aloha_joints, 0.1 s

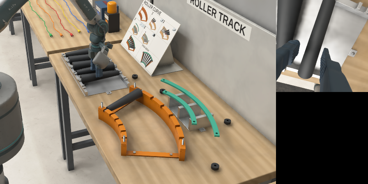R joints -2 51 96 0 33 -165, 608 18 906, -1 0 -100, -23 -97 0, 52. Torso joints 295. Base. Camera -338 -1369 1838, 56 64 -52, 77 -64 3
[-0.032, 0.882, 1.682, -0.002, 0.580, -2.880, 0.58, 0.295, 0.000, 0.000, 0.000]

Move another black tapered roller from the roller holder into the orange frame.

[-0.036, 0.925, 1.669, -0.002, 0.547, -2.876, 0.58, 0.295, 0.000, 0.000, 0.000]
